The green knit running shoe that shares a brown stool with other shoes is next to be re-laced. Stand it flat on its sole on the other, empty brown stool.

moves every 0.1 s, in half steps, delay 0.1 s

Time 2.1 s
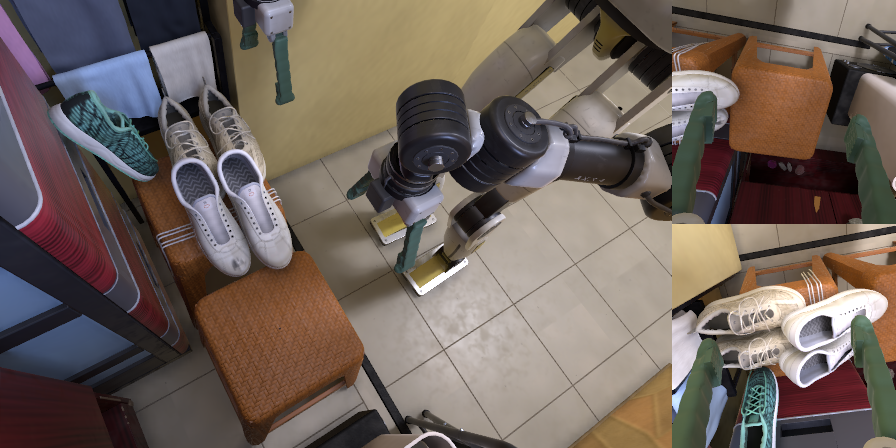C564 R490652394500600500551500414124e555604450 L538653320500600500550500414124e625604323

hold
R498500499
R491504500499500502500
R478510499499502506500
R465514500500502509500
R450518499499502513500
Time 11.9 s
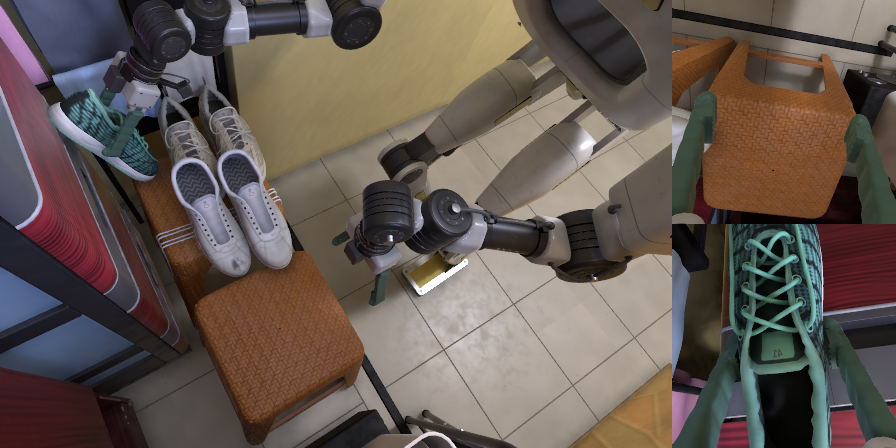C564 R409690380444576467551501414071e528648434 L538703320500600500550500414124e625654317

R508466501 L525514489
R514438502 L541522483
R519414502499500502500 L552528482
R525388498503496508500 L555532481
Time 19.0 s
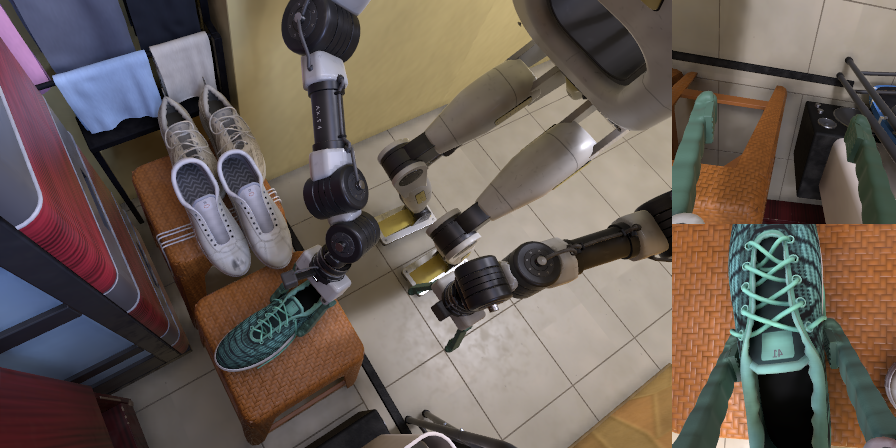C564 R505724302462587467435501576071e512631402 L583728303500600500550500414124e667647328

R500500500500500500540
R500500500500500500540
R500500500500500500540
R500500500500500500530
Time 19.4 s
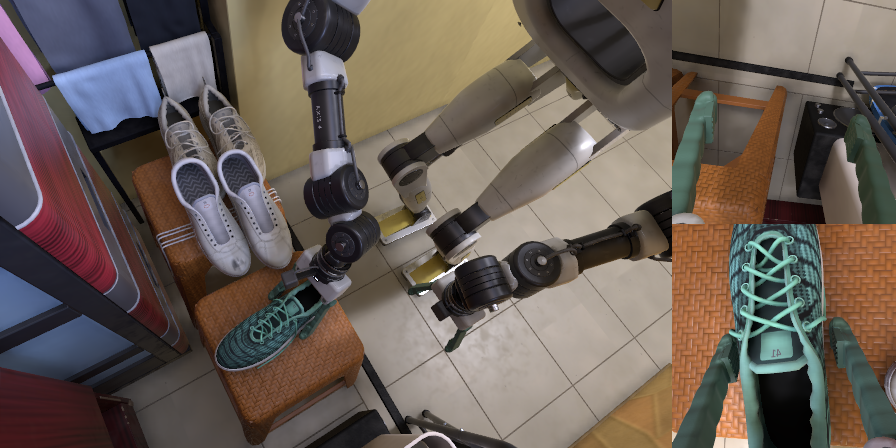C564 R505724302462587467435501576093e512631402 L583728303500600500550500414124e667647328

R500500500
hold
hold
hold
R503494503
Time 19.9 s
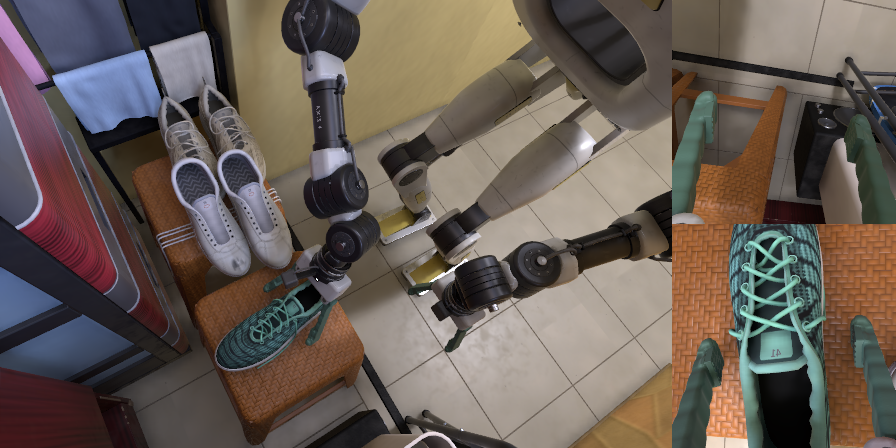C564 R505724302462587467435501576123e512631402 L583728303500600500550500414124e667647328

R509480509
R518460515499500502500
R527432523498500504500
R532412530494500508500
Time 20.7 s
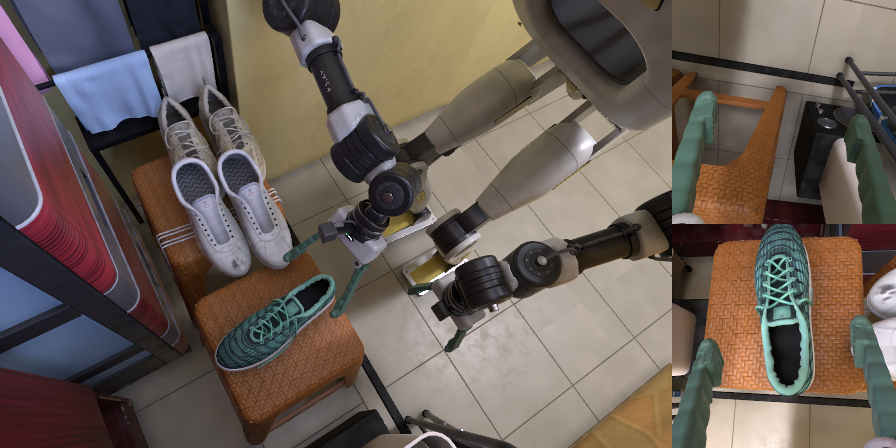C564 R516697311454579460435501576123e504631412 L583728303500600500550500414124e667647328

R514456513493500510500
R510472507
R505486502
R502496501499502502500
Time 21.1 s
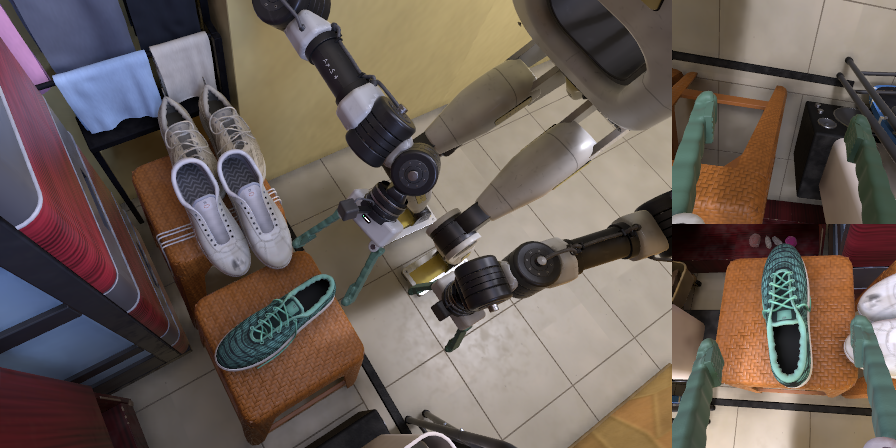C564 R518689313450575456435501576123e499627412 L583728303500600500550500414124e667647328

hold
R498500499500500500500
hold
hold
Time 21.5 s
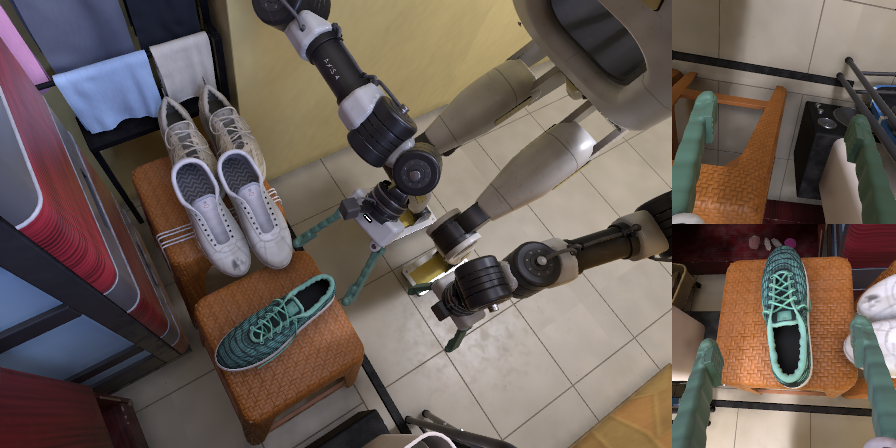C564 R518688313449574457436500576123e499627412 L583728303500600500550500414124e667647328

hold
hold
hold
hold
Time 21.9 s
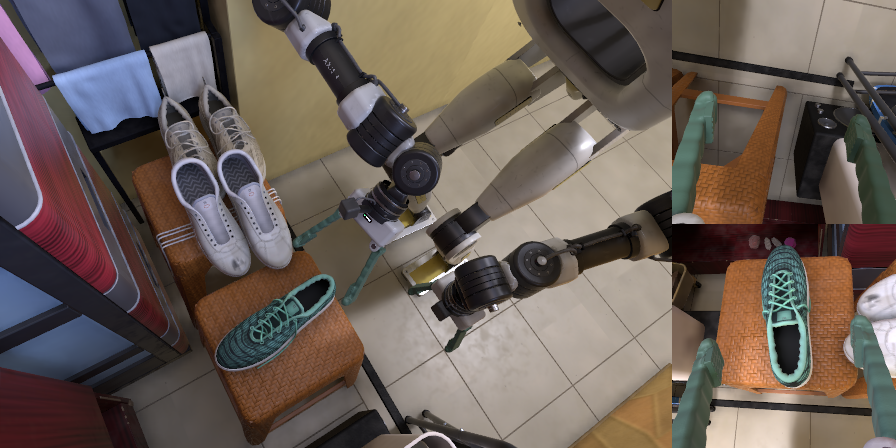C564 R518688313449574457436500576123e499627412 L583728303500600500550500414124e667647328

hold
hold
hold
hold
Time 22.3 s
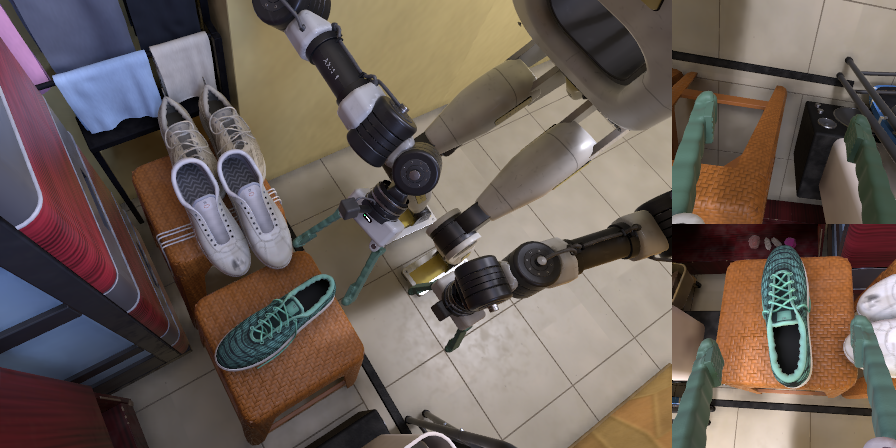C564 R518688313449574457436500576123e499627412 L583728303500600500550500414124e667647328

done
